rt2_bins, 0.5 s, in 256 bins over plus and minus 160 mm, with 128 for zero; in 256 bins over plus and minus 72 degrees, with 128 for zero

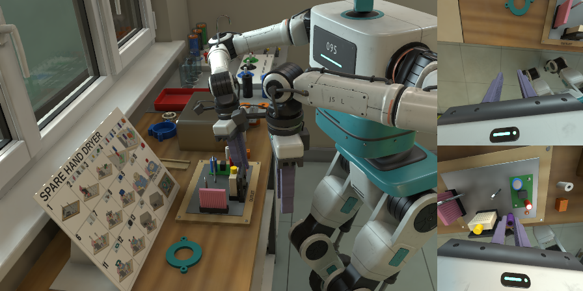R 371 -83 60, -13 12 -98, -69 -73 0, 20. L 399 271 198, 0 0 -100, -26 -97 0, 40. Base. Camera 712 955 764, -22 -84 -50, -95 30 -8

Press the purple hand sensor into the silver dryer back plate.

0 128 128 120 127 128 115 231 128 128 128 128 128 128 175 128 128 128
